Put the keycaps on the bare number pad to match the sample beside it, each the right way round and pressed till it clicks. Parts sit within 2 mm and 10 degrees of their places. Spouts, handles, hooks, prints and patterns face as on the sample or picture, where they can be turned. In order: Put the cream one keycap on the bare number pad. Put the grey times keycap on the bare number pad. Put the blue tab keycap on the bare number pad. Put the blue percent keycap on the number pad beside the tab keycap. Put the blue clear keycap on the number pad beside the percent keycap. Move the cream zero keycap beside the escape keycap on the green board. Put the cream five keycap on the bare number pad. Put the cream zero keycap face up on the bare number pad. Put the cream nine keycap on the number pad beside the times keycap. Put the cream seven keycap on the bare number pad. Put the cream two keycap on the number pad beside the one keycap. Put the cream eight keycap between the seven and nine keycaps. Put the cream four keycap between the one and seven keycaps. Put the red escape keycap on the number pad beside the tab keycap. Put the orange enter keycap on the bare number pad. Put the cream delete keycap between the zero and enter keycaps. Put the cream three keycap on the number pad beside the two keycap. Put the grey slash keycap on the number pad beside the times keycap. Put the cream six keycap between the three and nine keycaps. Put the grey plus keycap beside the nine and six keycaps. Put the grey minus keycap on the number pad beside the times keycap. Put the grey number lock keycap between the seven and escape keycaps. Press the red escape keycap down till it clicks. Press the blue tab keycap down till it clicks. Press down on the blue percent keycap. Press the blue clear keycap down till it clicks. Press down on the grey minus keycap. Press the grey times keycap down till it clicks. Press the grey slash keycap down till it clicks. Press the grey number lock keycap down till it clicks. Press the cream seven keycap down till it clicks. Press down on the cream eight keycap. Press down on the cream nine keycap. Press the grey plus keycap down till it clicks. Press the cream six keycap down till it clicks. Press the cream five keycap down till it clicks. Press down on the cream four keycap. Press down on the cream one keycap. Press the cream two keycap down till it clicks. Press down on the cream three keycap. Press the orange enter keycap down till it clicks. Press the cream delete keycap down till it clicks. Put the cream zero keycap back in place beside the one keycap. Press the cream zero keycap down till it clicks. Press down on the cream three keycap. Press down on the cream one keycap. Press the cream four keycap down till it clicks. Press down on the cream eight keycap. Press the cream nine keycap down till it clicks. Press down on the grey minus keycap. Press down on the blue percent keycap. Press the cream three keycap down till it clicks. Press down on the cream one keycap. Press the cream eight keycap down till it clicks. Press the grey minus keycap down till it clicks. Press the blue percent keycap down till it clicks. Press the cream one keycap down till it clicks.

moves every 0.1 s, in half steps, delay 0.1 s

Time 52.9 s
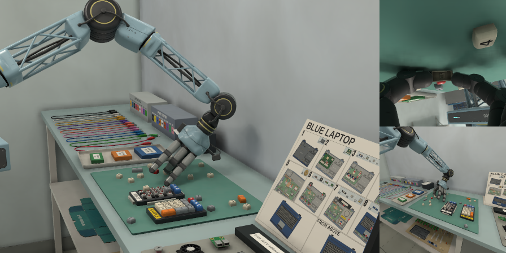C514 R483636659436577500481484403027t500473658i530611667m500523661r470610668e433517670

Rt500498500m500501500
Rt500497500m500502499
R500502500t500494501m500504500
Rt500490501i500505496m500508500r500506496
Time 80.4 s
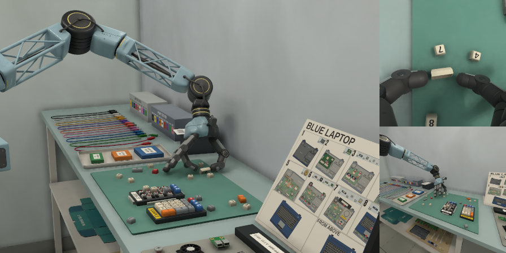C514 R512636660504586448406486470043t500465658i530621660m500531660r470621660e405529709

R502502500500500500500
Ri500501499
Ri500503497r500501499e497514508
Rt500497501
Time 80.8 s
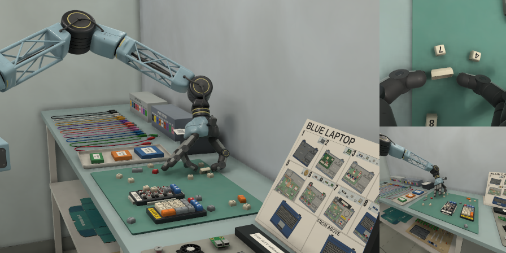C514 R512636660504586448406487470046t500462657i530622659m500532660r470624657e405530709

R500502502t500498501e493520513
R500496502t500499501i500504496e493518513
R500488502e491512511
R502476500504500502500t500501501e496490498
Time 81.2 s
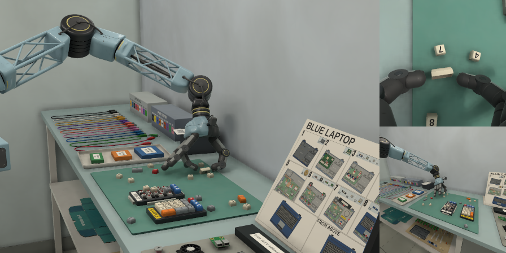C514 R512635661504586449406486470046t500462658i530622659m500532660r470624657e403533712

R500468498510500501500t500504500e500468486
R500464498527500503500e509444469
R500468500543502505500e520424447
R502476498555504504500e535406420
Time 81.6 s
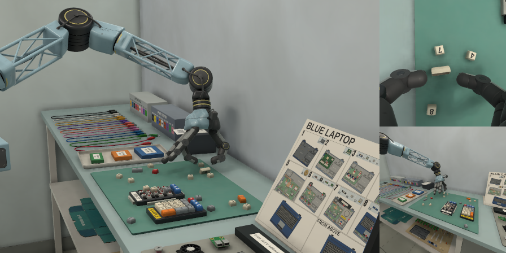C514 R512628661502595468406491468043t500465658i530622659m500532660r470624657e405523706

R502488496559506503500e541404403
R500492498549504503500
R500496500536504502500
R500498504520502502500
